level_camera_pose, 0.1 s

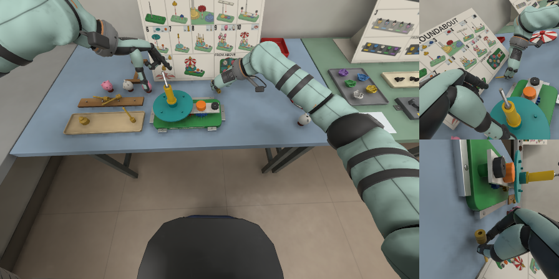R 27 416 447, -21 82 53, -93 0 -36, 0, tips 13 32 104, 14 47 105, 6 37 56. L -139 277 341, 34 92 -20, -50 0 -87, 59, tips 12 11 103, 13 -86 105, 5 -37 63. Base. Head 1 46. Camera 440, 0 88 47, 100 0 0
R507604362479582553407500464000t500500500i500500500m500500500 L465569335534592480450500413059t500500500i500500500m500500500 B500500500 E500500

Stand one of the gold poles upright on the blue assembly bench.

R509604360485582555403500474000t501503499i501497499 L465569335534592480450500413060t500500501i500497499
